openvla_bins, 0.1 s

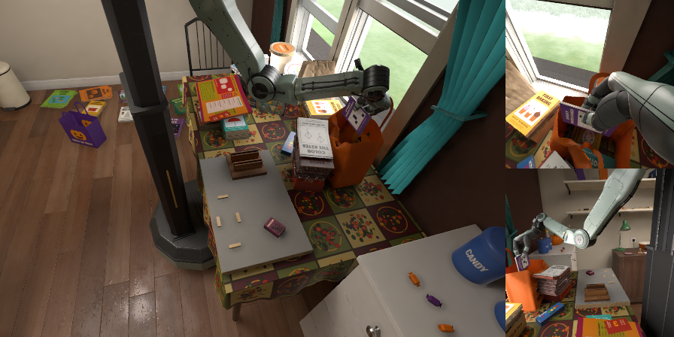R 413 -233 996, -23 23 95, 96 -13 27, 1, tips 20 45 149, 31 64 150, 8 65 150, -13 52 67. Base. Camera 1655, 8 -65 -75

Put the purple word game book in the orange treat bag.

126 141 142 127 127 129 1 128 128 128 128 128 128 128 128 128 128 128 128 128 128 128
